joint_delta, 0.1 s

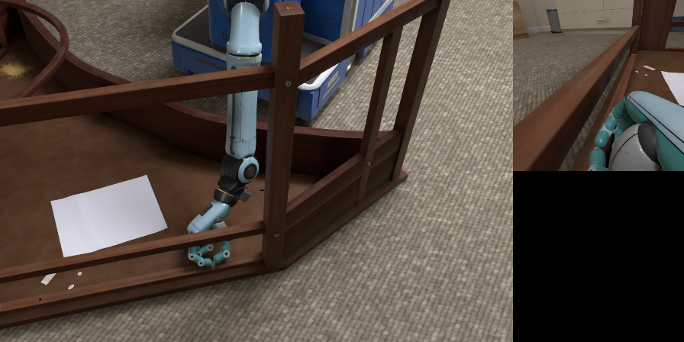R joints -28 101 30 26 46 -32 29, 973 313 44, 38 45 -81, 76 -65 -1, 0, tips 21 43 128, 22 65 130, 8 52 76, -12 49 68, -26 49 61. Camera 1666 823 1287, -60 -34 -72, -51 86 2

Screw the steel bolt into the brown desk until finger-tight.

R451568369535810428376500t502514493i502488493m500501499r500500500l500500499
